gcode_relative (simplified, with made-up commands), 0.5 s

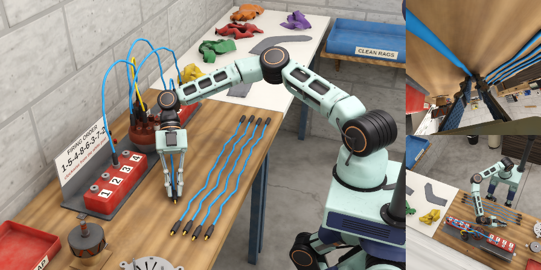R 534 179 23, -34 68 -65, -89 -45 0, 14. Base. Camera 52 1094 924, 32 -76 -56, -93 -38 -2

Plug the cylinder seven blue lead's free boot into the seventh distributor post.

G91 G1 X8.0 Y-13.9 Z50.6 A-7.8 B-12.0 C8.1 S0.1
